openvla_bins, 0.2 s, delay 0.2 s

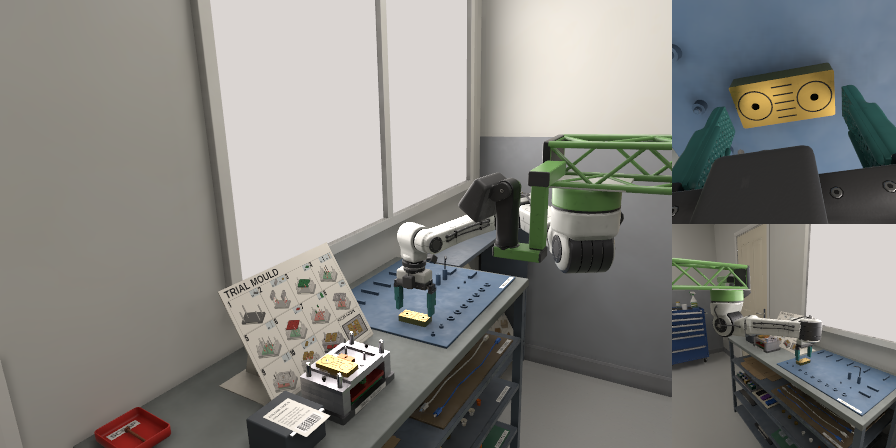R 237 251 1558, 6 96 27, -81 -11 58, 94. Base. Camera 717, -6 -96 -26

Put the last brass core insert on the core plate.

128 133 130 128 128 128 255 128 128 128
